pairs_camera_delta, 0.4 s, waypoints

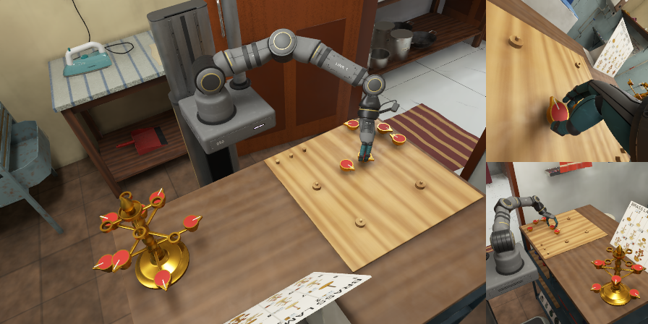R 402 -29 1065, 12 70 71, -35 70 -63, 40, tips 13 13 104, 18 66 105, 3 66 106. Base. Camera 830, -12 -69 -71

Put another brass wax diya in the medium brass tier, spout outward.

position x=+4 y=+7 z=+6 rotation rx=+0.0 ry=+0.1 rz=-0.2 grip=-17 thumb thumb_x=+0 thumb_y=+7 thumb_z=-1 index index_x=+0 index_y=-5 index_z=-1 middle middle_x=+1 middle_y=-3 middle_z=-1 | base forward=+0 left=+0 turn_left=+0.0
